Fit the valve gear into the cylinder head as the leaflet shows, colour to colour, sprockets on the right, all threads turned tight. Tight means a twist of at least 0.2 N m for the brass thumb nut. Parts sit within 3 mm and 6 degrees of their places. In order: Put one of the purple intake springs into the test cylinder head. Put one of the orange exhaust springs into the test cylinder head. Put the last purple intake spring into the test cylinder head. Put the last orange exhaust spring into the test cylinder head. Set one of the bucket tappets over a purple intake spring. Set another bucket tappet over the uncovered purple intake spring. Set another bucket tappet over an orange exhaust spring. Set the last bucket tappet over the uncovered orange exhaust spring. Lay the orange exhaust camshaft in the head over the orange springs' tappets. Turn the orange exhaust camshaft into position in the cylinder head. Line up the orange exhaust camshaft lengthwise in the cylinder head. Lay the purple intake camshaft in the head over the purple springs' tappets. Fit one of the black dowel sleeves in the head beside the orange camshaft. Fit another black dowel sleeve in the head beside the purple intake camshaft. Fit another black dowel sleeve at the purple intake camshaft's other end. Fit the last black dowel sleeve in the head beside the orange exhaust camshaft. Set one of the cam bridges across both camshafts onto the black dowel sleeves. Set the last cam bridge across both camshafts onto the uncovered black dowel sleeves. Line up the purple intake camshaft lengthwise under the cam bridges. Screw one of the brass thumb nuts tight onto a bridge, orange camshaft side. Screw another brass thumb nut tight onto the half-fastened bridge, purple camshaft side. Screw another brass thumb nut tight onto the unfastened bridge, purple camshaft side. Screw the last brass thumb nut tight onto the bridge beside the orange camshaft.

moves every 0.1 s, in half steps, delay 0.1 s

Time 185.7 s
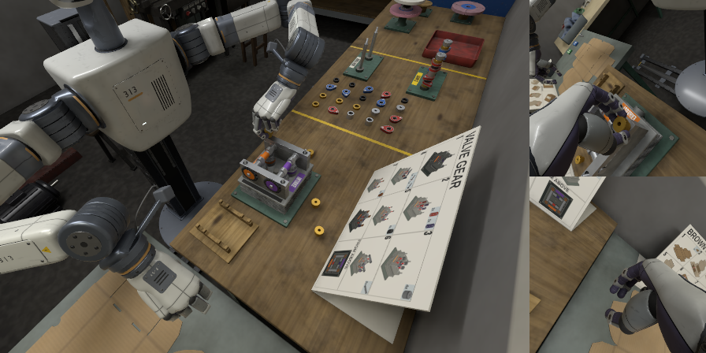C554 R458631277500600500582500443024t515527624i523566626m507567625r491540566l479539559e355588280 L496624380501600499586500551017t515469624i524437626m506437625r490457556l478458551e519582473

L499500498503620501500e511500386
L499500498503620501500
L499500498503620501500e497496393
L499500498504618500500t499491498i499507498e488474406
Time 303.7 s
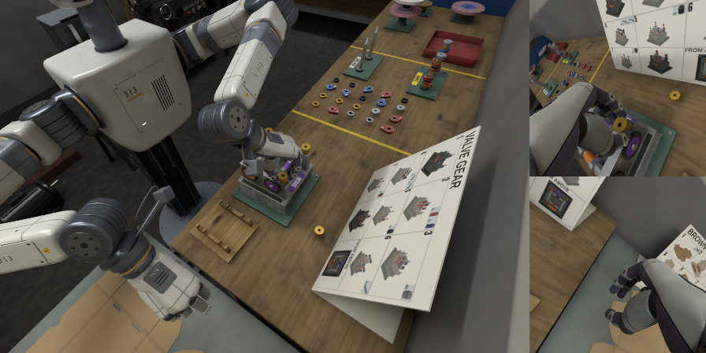C554 R458631277500600500582500443024t515527624i523566626m507567625r491540566l479539559e355587280 L504624340500600500404500473018t515471624i524437625m506438624r490460561l479461555e501559410

L500500500500612500500l501499498e545500592
L500500500500614500500t500490498i499507498m500503499r500499497l500499498
L500500500500614500500t500491498i499506498m500502499l500500498e545526596
L500500500501610502500t500490498i499507498m500503499r500499498l500499498
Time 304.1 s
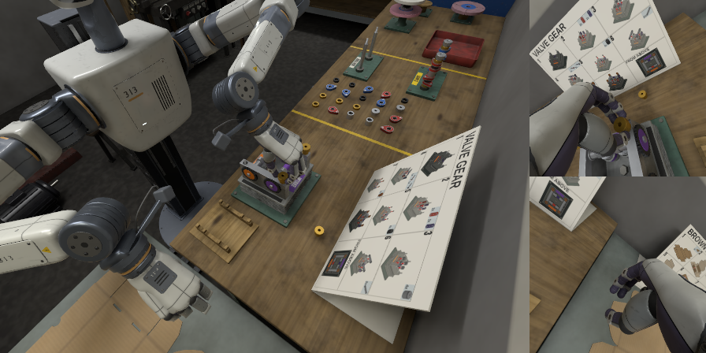C554 R458631277500600500582500443024t515527624i523566626m507567625r491540566l479539559e355587280 L504624340500600500413500550018t515470624i524437625m506438625r490459558l479459552e510559428

L500500500500604500500t500489497m500504499l500499499
L500500500498598501500i499508498r499498499e528546558
L500500500498594501500
L500500500500590500500t500493498i499506498m500503498
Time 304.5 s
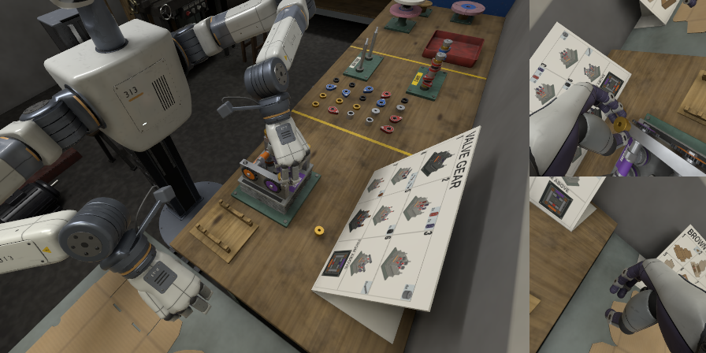C554 R458631277500600500582500443024t515527624i523566626m507567625r491540566l479539559e355587280 L504624340500600500468500595018t515470624i524437626m506437625r490457556l478458551e517568443

L500500500500590500500e520572504
L499500498500594500500e519602480
L500500500500598500500i499506499m500503499e512612456
L499500503500606500500
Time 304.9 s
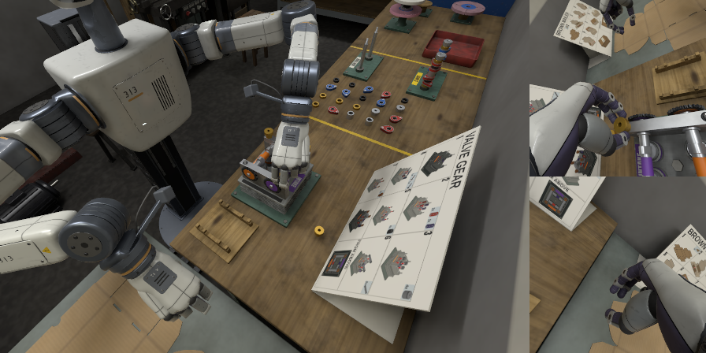C554 R458631277500600500582500443024t515527624i523566626m507567625r491540566l479539559e355587280 L504624340500600500532500595018t515471624i524437625m506438624r490457556l478458551e521582444

L498500501500610500500t500493499i499505499m500502500
L498500501500598500500t500498500i500502499m500501500
L498500501500576500500t500501500i500499499m500500499
L499500503500522500500t500503500i500497500m500497500e494498483
